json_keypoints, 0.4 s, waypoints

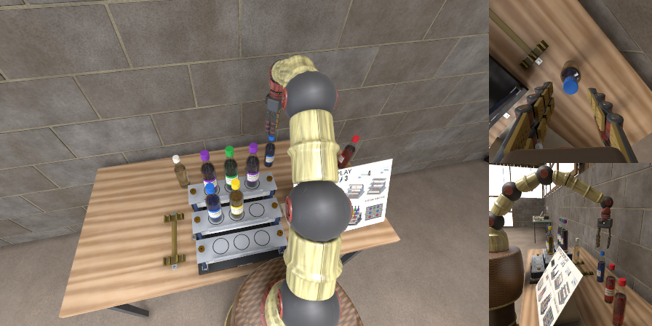R 661 -360 1014, -1 0 -100, 51 -86 -1, 54. Base. Camera 47 148 1716, 55 -31 -78, -50 -87 0
{"arm": {"points": [661.4, -360.3, 1134.4, 642.0, -328.0, 1014.6, 679.7, -391.7, 1014.2]}, "base": [0.0, 0.0, 0.000]}

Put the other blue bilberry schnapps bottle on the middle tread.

{"arm": {"points": [661.1, -358.5, 1082.1, 642.7, -326.7, 962.0, 679.9, -390.7, 962.1]}, "base": [0.0, -0.2, 0.000]}
